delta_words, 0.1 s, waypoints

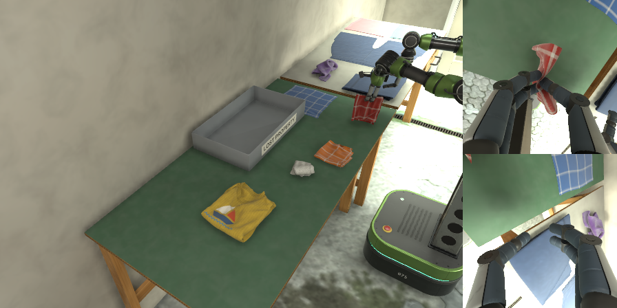R 726 872 1638, -49 81 32, -49 -56 67, 30, tips 0 -24 145, 12 23 147, -12 23 147. L 606 863 1467, -12 99 9, 28 -5 96, 0, tips 0 8 145, 12 -6 146, -12 -4 146. Base. Camera 1004, -3 62 78, 100 4 0

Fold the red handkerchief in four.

R right 0 open 1t500500500i500500500m500501500 L left 4 up 12 away 1 tipleft 1t500486493i500512494m500511495 B500500500
